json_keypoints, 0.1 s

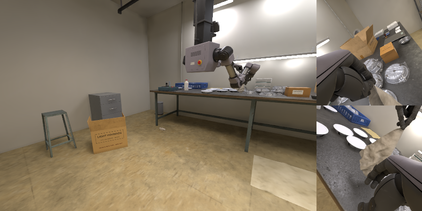R 609 -189 951, 5 17 -98, 76 64 14, 38, tips 15 20 124, 23 73 125, 5 74 125, -11 40 66, -27 37 59. L 759 -60 1088, 15 -28 -95, -59 74 -32, 0, tips 15 -54 119, 21 -58 126, 5 -42 118, -12 -43 55, -28 -40 51. Base. Camera -1119 -854 1037, 55 81 -21, 83 -56 -2
{"right": {"points": [603.3, -208.9, 1069.5, 586.8, -207.0, 947.2, 630.8, -170.2, 955.5], "thumb": [15.3, 20.1, 124.3], "index": [22.8, 72.7, 125.5], "middle": [5.0, 73.5, 125.4], "ring": [-11.3, 40.2, 65.9], "little": [-27.0, 37.3, 59.2]}, "left": {"points": [740.5, -26.9, 1201.8, 753.0, -53.0, 1084.9, 764.8, -67.9, 1091.2], "thumb": [15.4, -54.2, 118.8], "index": [21.4, -58.3, 126.4], "middle": [5.0, -41.6, 117.9], "ring": [-11.8, -42.8, 55.4], "little": [-27.7, -39.9, 51.0]}, "base": [0.0, 0.0, 0.000]}

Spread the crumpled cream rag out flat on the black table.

{"right": {"points": [598.9, -197.3, 1070.5, 585.0, -206.5, 948.2, 626.5, -166.6, 954.2], "thumb": [15.2, 20.2, 124.3], "index": [22.9, 72.6, 125.5], "ring": [-11.5, 40.2, 66.0], "little": [-27.3, 37.3, 58.5]}, "left": {"points": [742.0, -33.3, 1200.5, 757.3, -60.2, 1084.1, 767.9, -76.0, 1090.9], "thumb": [19.9, -75.3, 105.1], "index": [19.4, -35.1, 116.1], "middle": [5.0, -38.5, 115.8], "ring": [-11.6, -42.6, 55.6], "little": [-27.3, -39.5, 51.3]}, "base": [0.1, -0.1, 0.000]}
